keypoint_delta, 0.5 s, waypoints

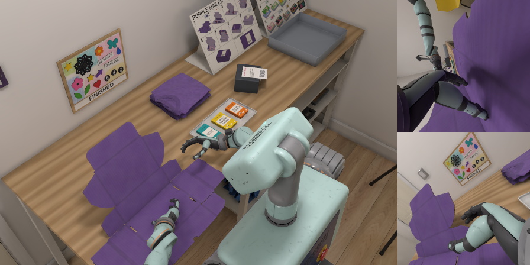R -32 1074 904, -71 12 -69, -67 17 72, 52, tips 13 7 104, 18 72 105, 3 71 105. L -122 1150 700, -53 61 59, -71 5 -70, 72, tips 24 3 105, 22 -74 107, 3 -89 105. Base. Camera 1974, 0 73 68, 100 0 0

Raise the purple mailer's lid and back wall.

R572483460508560510506513496t500500500i500500500m500500500 L485483514518536468527534483t499502499i496485497m500500500 B500500500
